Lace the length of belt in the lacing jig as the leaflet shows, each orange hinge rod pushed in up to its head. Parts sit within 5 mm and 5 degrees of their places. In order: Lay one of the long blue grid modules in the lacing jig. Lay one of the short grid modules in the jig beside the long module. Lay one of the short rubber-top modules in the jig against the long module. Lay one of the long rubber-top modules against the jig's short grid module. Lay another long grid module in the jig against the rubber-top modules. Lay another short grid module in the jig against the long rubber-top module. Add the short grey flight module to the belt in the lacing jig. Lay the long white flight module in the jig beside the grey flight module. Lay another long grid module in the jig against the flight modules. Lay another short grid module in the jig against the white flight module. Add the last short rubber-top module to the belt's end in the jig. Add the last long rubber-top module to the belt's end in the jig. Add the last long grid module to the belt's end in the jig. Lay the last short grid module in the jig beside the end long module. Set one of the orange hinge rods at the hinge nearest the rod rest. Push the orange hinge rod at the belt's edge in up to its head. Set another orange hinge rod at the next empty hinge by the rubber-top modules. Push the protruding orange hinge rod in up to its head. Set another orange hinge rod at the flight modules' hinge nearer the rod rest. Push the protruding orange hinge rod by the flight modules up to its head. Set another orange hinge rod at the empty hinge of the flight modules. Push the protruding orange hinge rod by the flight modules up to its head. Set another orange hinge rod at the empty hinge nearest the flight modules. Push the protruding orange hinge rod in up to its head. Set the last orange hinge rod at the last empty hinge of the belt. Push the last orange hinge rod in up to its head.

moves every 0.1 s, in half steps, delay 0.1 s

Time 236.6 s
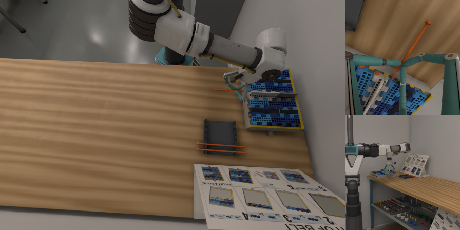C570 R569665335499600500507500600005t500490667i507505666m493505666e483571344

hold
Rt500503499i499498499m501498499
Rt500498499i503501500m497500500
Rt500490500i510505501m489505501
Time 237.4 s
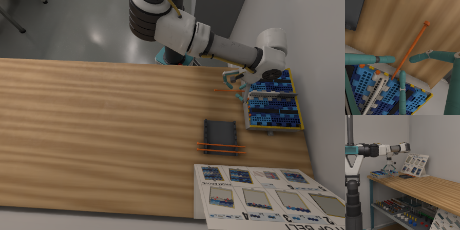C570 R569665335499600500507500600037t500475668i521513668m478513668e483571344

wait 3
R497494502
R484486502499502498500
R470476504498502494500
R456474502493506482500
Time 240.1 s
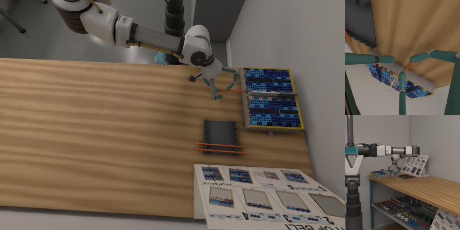C570 R556661330551581472529515595039t500474668i522513667m477513668e434576356

R570494501
R571494499500500500500e569492471
R571494499e571490474
R574494497e575488476
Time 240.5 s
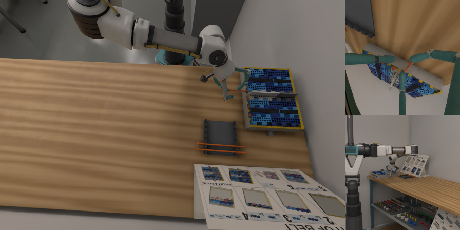C570 R568661329551582472529515595039t500474668i522513667m477513668e446575351

R573496498
R563496498
R551496500
R536496500
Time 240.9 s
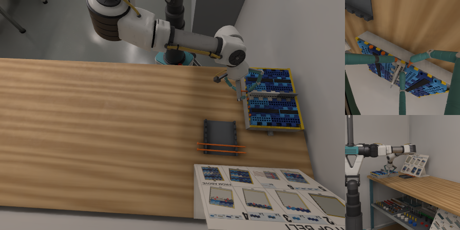C570 R579660328550582472529515595039t500474668i522513667m477513668e459573347

R524496501
R512498503
R505498503
hold
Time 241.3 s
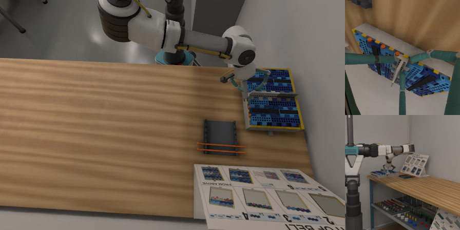C570 R586660328551582472529515595039t500474668i523513667m477513668e464573346

Ri500501500
hold
R498496504t500503500m503499500
R491488505t500505500m507496500
R481480505t500505500m509495500
R471472505t500505500m504497500
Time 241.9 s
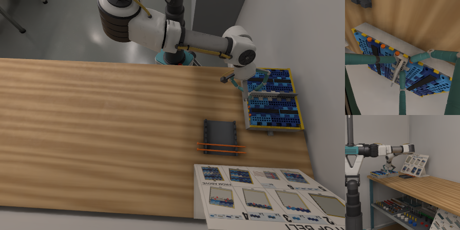C570 R586660328551581472529515595036t500477668i523514667m480512668e464573346

R468466505t500505500m503498500
R473456496500500503500t500502499i496497499m502499499
R478448485501498507500t500502500i498499500m501500500
R470456453501498517500i496498500
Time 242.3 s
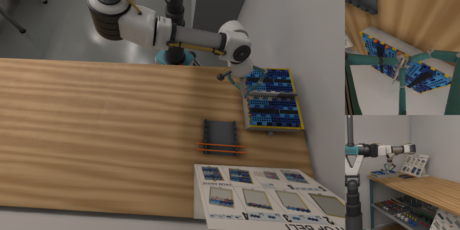C570 R581656328551581472529515595027t500483668i523513667m485508667e458572347

R457472424500496526500i496498501
R447484402499496531500e506490498
R442492395499496534500i496497500e517490496
R441494394499496534500t500502499i499499499m502499499e528484493
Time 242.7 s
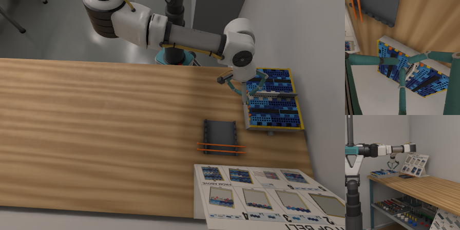C570 R575650319542586473526517595022t500484668i518511668m486508667e457571347

R441494394497496535500t500499500i498498500m500499500e533488494
R441494394497496535500t500499500m500500501
R441496394496496537500
R440504397495496535500i499500500m500501500
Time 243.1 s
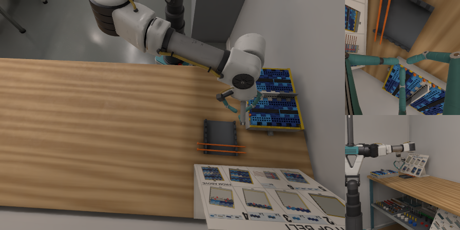C570 R562650298522594473518523596019t500484667i515508668m486507667e462569346

R443516400493496533500
R450542412495498529500
R459566430496498524500
R473576457497498515500
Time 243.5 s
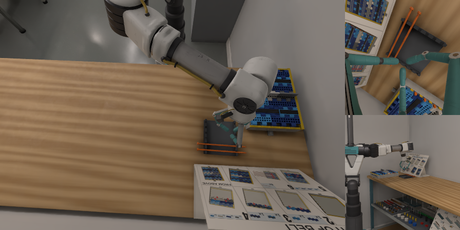C570 R552652281506596472511527596019t500484667i514508668m487508668e471568345

R485566478
R495540494497500502500
hold
R501502504
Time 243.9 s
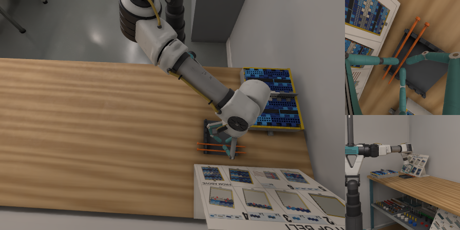C570 R547665273498596471508529595019t500484667i514508668m487508668e477573344

hold
hold
hold
hold
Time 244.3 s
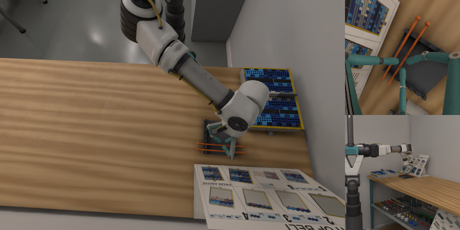C570 R547666273497596471508529595019t500484667i514508668m487508668e477573344

R500512503
R500528503
R500536503e516514500
R500530503
R498516504
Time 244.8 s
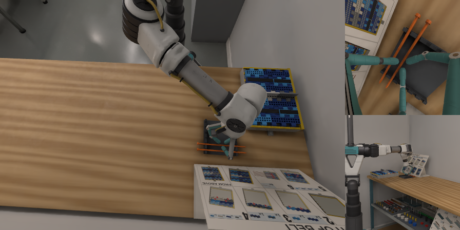C570 R547670273497596471508529595019t500484667i514508668m487508668e478574344

hold
hold
hold
R498498504t500503500i498499500m502498500
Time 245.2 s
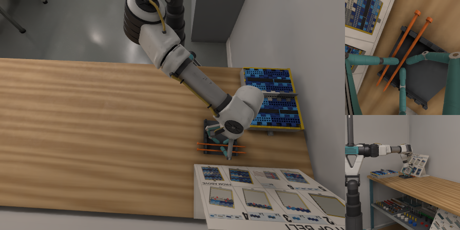C570 R547672273497596471508529595019t500484667i514508668m487508668e479575344

Rt500505500i496497500m504497500
R500498503t500505500i496497500m504497500
Rt500501500i499500500m501500500
Rt500502498i497499498m503498498
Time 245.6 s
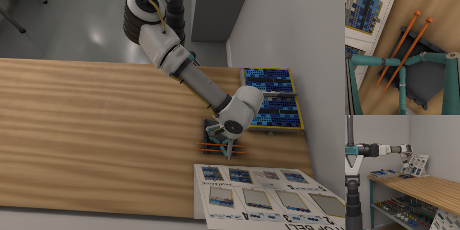C570 R547672273497596471508529595010t500488667i510506668m490506668e479575344

Rt500503498i497498498m503498498
hold
hold
hold
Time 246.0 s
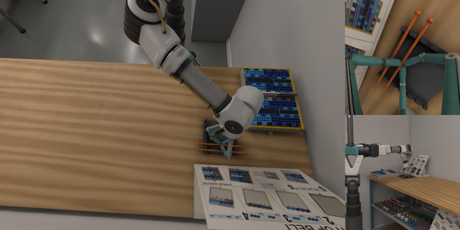C570 R547672273497596471508529595006t500489666i508505666m492505666e479575344

Rt500503499i498498499m502498499
R498494504
R498492504
R498486504
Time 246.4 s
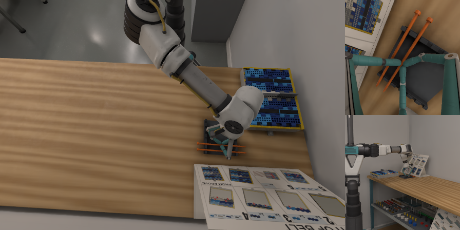C570 R547672273497596471508529595004t500490666i506505666m494505666e479575344

R500480503
R499468506
R499460511
R500460536
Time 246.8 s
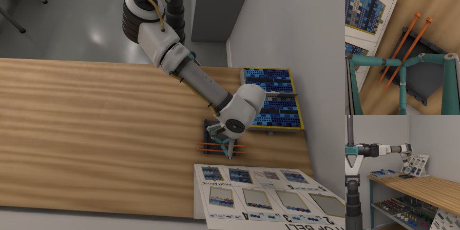C570 R547670273498596471508529595004t500490666i506505666m494505666e478574344

R503466562
R507480589
R507488599
R507496605503500500500
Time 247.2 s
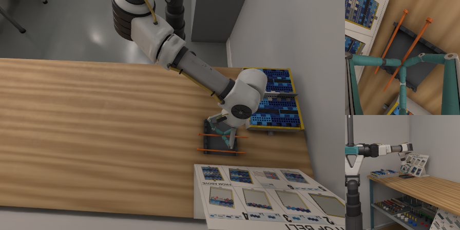C570 R548664284498595470508530595004t500490666i506505666m494505666e473571345

R507496605506500501500
R507498605510500500500e481494502
R508498606513500500500
R507498605514500499500
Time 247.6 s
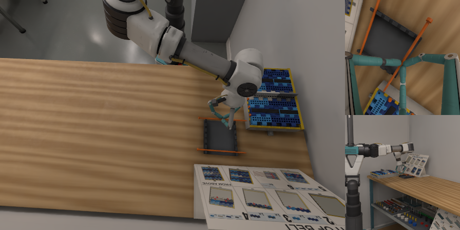C570 R549664301498596473508527596004t500490666i506505666m494505666e468570345

R508496603517500499500
R507498602517500499500
R507498602520500499500
R506500603520498499500
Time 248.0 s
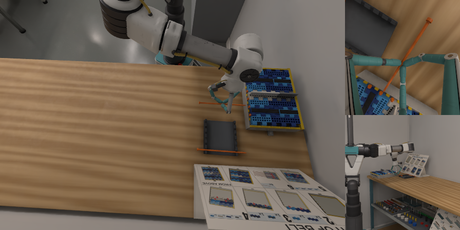C570 R551664319499598482508518598004t500490666i506505666m494505666e467570346

R507498602522498498500
R506498597519498498500e500500500
R506498587519500498500
R506498572514500499500
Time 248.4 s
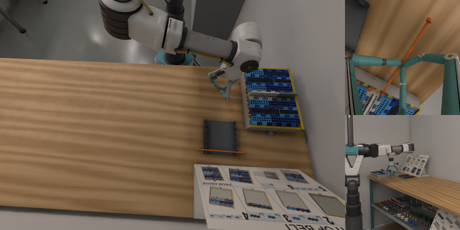C570 R552665337500600494507506600004t500490666i506505666m494505666e466571346

R504498553513500500500
R502498532
hold
hold
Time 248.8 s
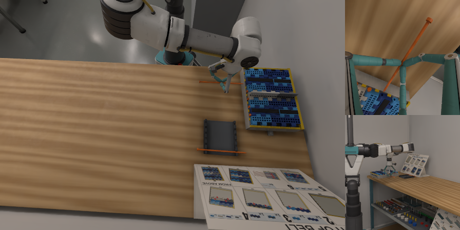C570 R553665346500600500508500600004t500490666i506505666m494505666e467570346

hold
hold
R508498501
R517498502500500503500
R525496503
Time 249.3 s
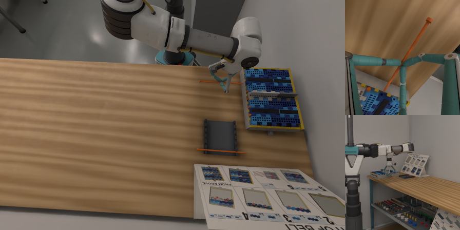C570 R554665346500600500507500600004t500490666i506505666m494505666e467570345

R527496502
R528496500
R531498501
R537498501
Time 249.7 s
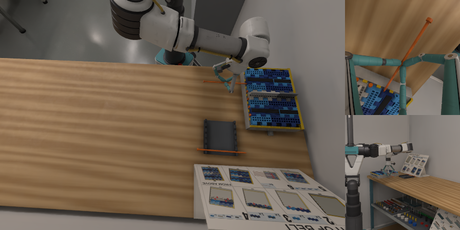C570 R558665345498600500507500600004t500490666i506505666m494505666e472570345

R541498500
R546496499
R546498499
R534498501
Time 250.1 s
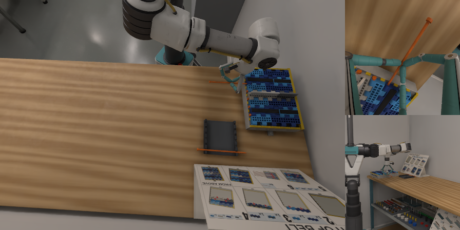C570 R566665345498600501507500600004t500490666i506505666m494505666e479570344

hold
hold
hold
Rt500502499i500499500m500499500
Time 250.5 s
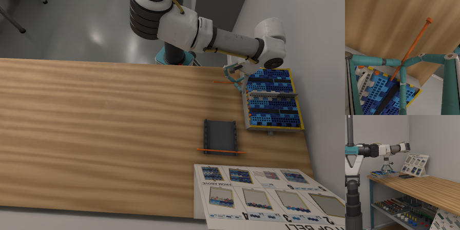C570 R569665345499600500507500600004t500490666i506505666m494505666e484570345

Rt500498500i504501501m496501501
Rt500490501i511505502m489505502
Rt500485501i515508501m485508501
Rt500488501m488507501
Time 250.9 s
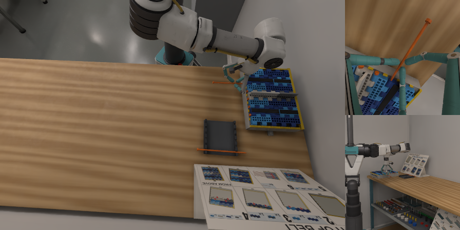C570 R569665345499600500507500600020t500483667i514508667m486508667e483570344

Rt500494500i506504500
hold
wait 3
R497494502
R484486502499500496500
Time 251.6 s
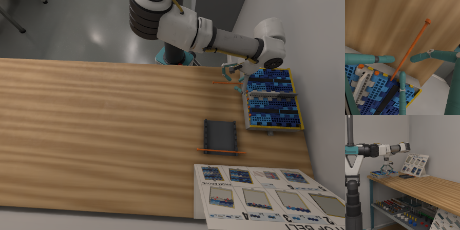C570 R569665345499600500507500600039t500474667i523513667m477513668e483570345

R467476503497502493500
R453472502493504482500
R449476500490508472500
R450480499487510464500
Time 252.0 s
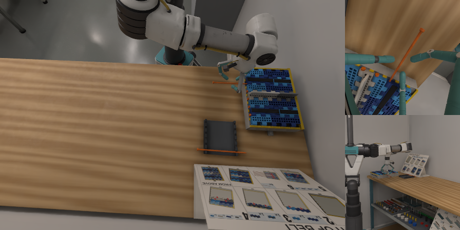C570 R565662345503600499508501600039t500474667i523513667m477513668e476570345

R452484500486510463500
R454486501486510463500
R454488501484512464500
R454488501483512463500
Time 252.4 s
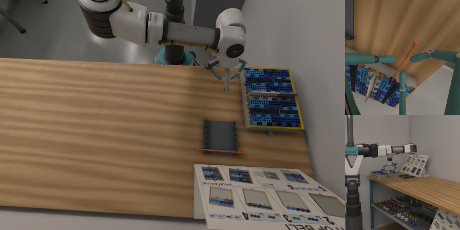C570 R557659343526596489516507598039t500474667i523513667m477513668e454572348

R454488501483512463500
R454492501481510464500
R456498499484510467500
R466510499488506479500
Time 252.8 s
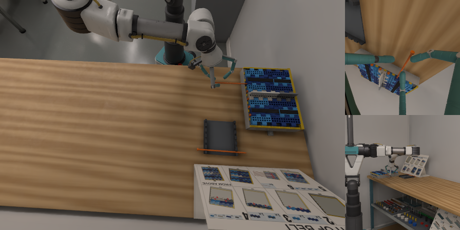C570 R551657342545586476525513596039t500474667i523513667m477513668e433576357

R478522497
R495526497498500497500
R507522497
R517510499
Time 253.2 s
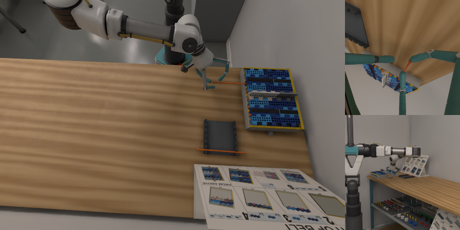C570 R548661341551581472528515595039t500474667i523513667m477513668e425577362

R526500500
R536492500
R544490498
R556490499
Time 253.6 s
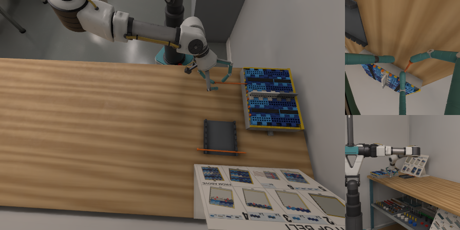C570 R552661340551581472528515595040t500474667i523513667m477513668e429577360

R564492497
R570494498
R571494499e575486466
R573494498
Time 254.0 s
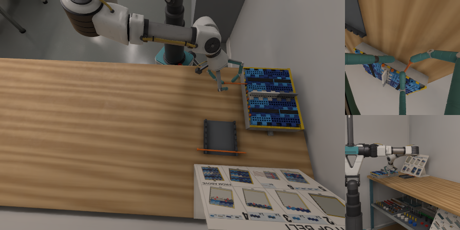C570 R563661339551582472528515595040t500474667i523513667m477513668e440575354

R573494498
R576496498
R574496500
R566496499
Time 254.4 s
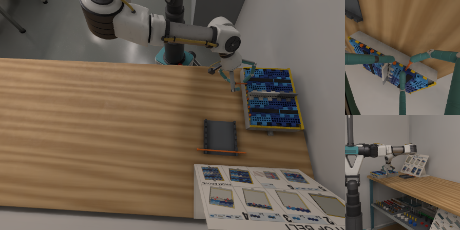C570 R576660338551582472528515595040t500474667i523513667m477513668e454573348

R554496500
R538496500
R527496502
hold
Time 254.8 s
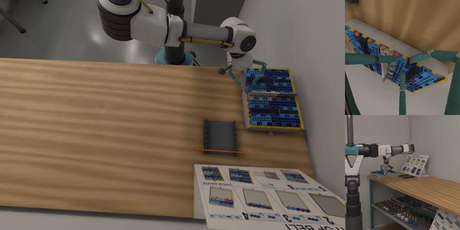C570 R585660338551582472528515595040t500474667i523513667m477513668e464572346

R505498503
hold
hold
R491488505t500505500m505497500
R481480505t500510500m509495500
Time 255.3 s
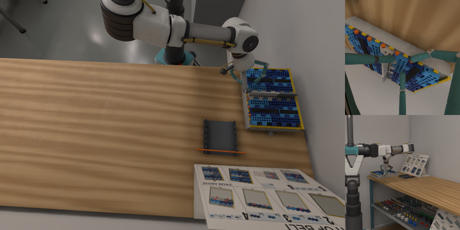C570 R586660337551581472528515595040t500474667i523513667m477513668e466572346

R471470505t500502499i496498499m503498499e462494507
R468466505t500502498i493495498m503498498e461494508
R473456496501500502500t500503500i497498500m502499500e463492509
R477452480502500506500t500503501i497498501m503498501e469492507
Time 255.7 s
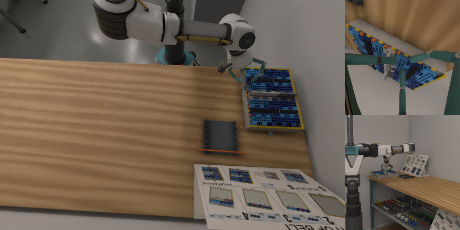C570 R583656338551581472528515595028t500479666i519511666m483510667e461571347

R472458446503498513500t500502501i497498501e477492506
R460472414503496520500i496498500e483492504
R452486392506496526500t500502499i498499499m503498499
R446492384504496527500t500501500i499500500m500501500
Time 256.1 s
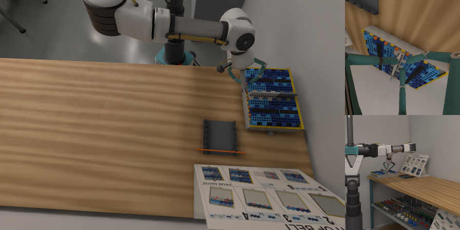C570 R577650330546585474526516595020t500483667i515508667m486508668e457569348

R448494383504496527500m499501500
R447494386502494529500
R447494386502494529500
R447496386502494529500
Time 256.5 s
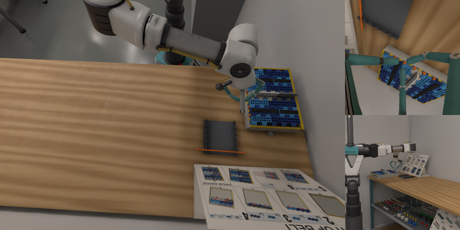C570 R567650310532592478521516596019t500484667i514508667m486508667e458569347

R446496384501496530500
R446496384501496530500e562490491
R447500386500496528500e577490490
R450510389500496528500e586500493
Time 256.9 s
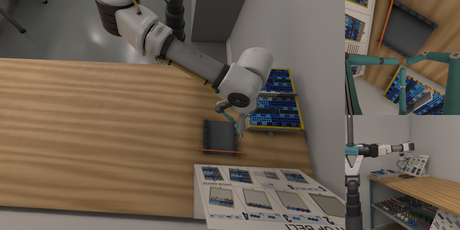C570 R557650289516597481515517597019t500484667i514508667m486508667e467568346

R455538403499496524500
R463566422498496520500
R476578450497498512500
R486570476498500507500
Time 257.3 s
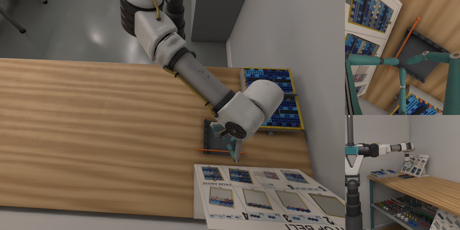C570 R548656272502598482509518598019t500484667i514508667m486508667e480569345

R492542493
R497518502
hold
hold
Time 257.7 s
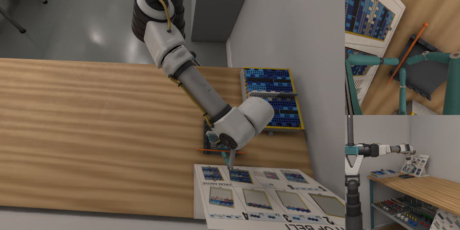C570 R546665268499598482509518598019t500484667i514508667m486508667e485574345

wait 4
R498494504
hold
hold
hold
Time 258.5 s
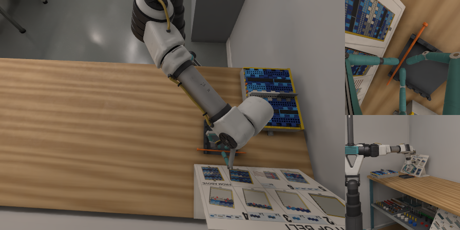C570 R546665268499598481509519598019t500484667i514508667m486508667e484574345

R501512504
R500528503498500501500
R498536504
R498530504
R499516506
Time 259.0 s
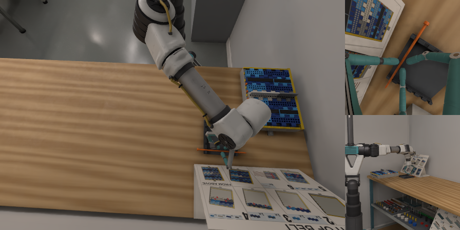C570 R546669268498598481509519598019t500484667i514508667m486508667e485576345

hold
hold
hold
hold
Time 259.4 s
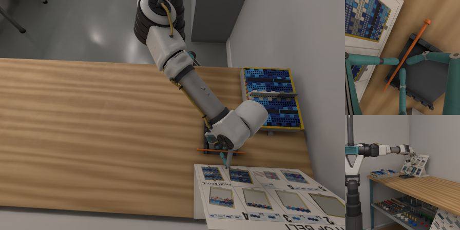C570 R546672268498598481509519598019t500484667i514508667m486508667e486577345

R498498504t500504500i496498500m504497500
hold
Rt500504500i496498500m504497500
Rt500500501i500499500m501500500
R500496503t500502499i498498499m503498498
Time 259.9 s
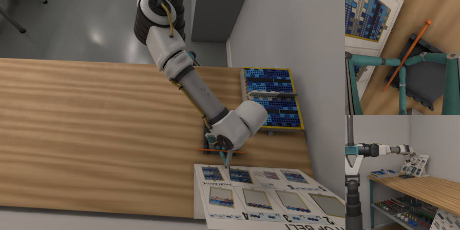C570 R546672268498598481509519598010t500489667i510506667m490506668e486577345

Rt500503498i497498498m503498498
Rm503498498
Rt500503499
Ri499499500
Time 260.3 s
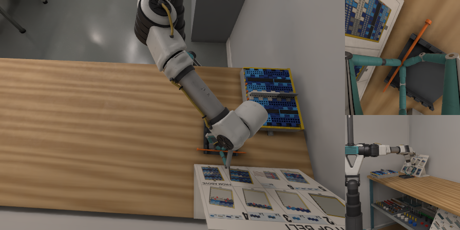C570 R546672268498598481509519598006t500490666i508505665m493505666e486577345

hold
R498494504m501498500
R498492504
R498486504
R499480506
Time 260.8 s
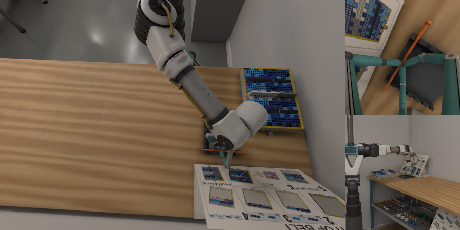C570 R546672268498598481509519598005t500490666i507505666m493505666e486577345

R499466508
R500458516
R501458540503500500500
R504470569504500499500
